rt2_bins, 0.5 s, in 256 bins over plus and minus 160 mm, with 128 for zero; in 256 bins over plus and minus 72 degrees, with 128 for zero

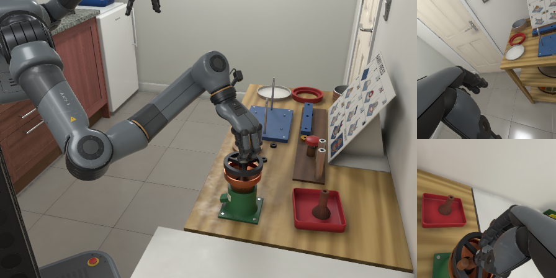R 500 -479 182, 3 -1 -100, 22 -98 2, 12, tips 19 32 123, 24 57 123, 6 65 125, -13 57 121. L 527 302 375, 0 0 -100, -100 0 0, 96, tips 17 13 122, 29 -106 123, 6 -107 125, -18 -107 121. Camera 25 -1182 705, 40 77 -50, 88 -47 -1

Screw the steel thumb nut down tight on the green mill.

0 129 129 128 128 128 127 213 125 110 134 129 136 131 128 139 132 128 130 128 128 128 128 128 128 128 0 128 128 128 128 128 128 128 128 128 128 128 128
